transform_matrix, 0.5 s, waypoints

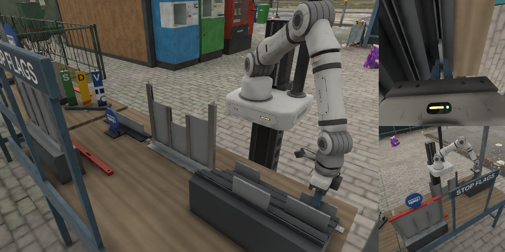R 412 432 812, 1 1 -100, -100 2 -1, 7. Base. Camera 1111 521 1415, -64 -60 -48, -67 74 -3
matrix: -0.015 -1.000 0.007 0.412 -1.000 0.015 0.012 0.432 -0.012 -0.007 -1.000 0.812; gripper: 0.007
base: 0.000 0.000 0.000

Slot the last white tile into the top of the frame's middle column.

matrix: -0.016 -1.000 0.008 0.412 -1.000 0.016 0.013 0.431 -0.013 -0.008 -1.000 0.831; gripper: 0.000
